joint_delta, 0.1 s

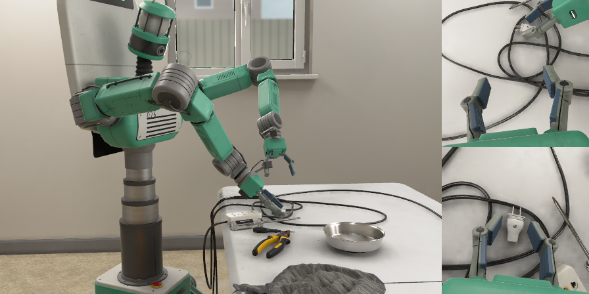R joints 105 15 43 108 -152 -52 121, 582 -93 759, 73 14 -67, 19 -98 0, 43. L joints 114 28 46 110 64 14 -133, 540 66 839, 37 -58 -73, -84 -54 0, 81. Torso joints 224. Base. Camera 1001 -1444 1168, -41 90 -15, 91 41 -1

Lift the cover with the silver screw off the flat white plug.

R500501499500500501500478 B500500500
